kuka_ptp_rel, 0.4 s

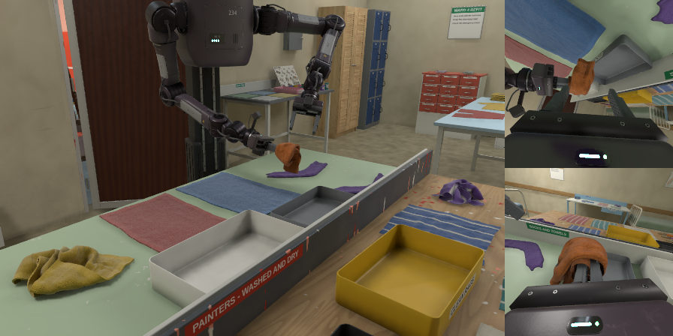R joints -18 -8 -18 89 -12 -1 151, 491 54 193, 83 50 -24, 55 -81 22, 4. L joints 78 76 -121 121 -9 -9 78, 432 172 254, 45 -54 -71, 66 74 -14, 75. Torso joints 945. Base. Camera 1564 -671 562, -83 46 -31, 49 87 0

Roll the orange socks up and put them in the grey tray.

R: PTP_REL {A1 0.13, A2 -0.19, A3 0.39, A4 -0.49, A5 -0.48, A6 0.51, A7 8.32}
R: GRIP(5.2)
L: PTP_REL {A1 -0.90, A2 0.98, A3 -0.04, A4 0.47, A5 1.68, A6 -0.04, A7 1.95}
SET_torso({t1 0.9})
